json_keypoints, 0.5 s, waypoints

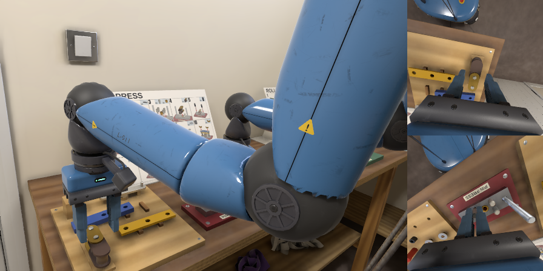R 449 -20 858, 0 0 -100, 34 94 0, 11. L 435 327 887, 0 0 -100, 0 100 0, 45. Base. Camera 2 450 1204, 74 -60 -30, -61 -79 7
{"right": {"points": [448.9, -19.9, 978.1, 443.8, -35.0, 858.1, 454.5, -5.5, 858.1]}, "left": {"points": [434.2, 327.0, 1006.6, 434.5, 359.6, 886.5, 434.7, 294.1, 886.6]}, "base": [0.0, 0.0, 0.000]}

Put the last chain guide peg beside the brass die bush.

{"right": {"points": [449.8, -20.5, 964.5, 446.6, -30.4, 844.5, 453.6, -11.3, 844.5]}, "left": {"points": [434.3, 327.1, 1006.5, 434.5, 359.7, 886.5, 434.8, 294.2, 886.5]}, "base": [-0.1, 0.0, 0.000]}
